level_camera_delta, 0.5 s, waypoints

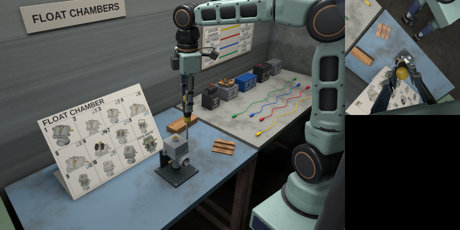R 37 423 774, -1 100 0, 24 0 -97, 31. Base. Camera 719, -1 52 86, 100 3 0

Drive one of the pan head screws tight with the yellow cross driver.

R502480501500464499491
